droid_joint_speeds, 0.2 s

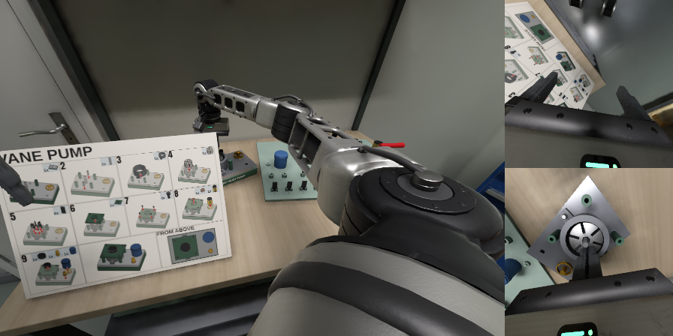R joints 83 48 -73 54 -100 96 -125, 548 -432 99, 0 0 -100, 78 63 0, 3. L joints 108 18 -76 90 -72 109 -103, 402 39 288, 0 0 -100, 0 100 0, 110. Torso joints 428. Base. Head -52 36. Camera 94 -69 437, 50 -64 -59, -79 -62 0

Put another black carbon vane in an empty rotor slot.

[0.00, 0.00, 0.00, 0.00, 0.00, 0.00, 0.00, 0.88, 0.00, 0.00, 0.00, 0.00, 0.00, 0.00, 0.00, 0.00, 0.000, 0.000, 0.000, 0.00, 0.00, 0.00]
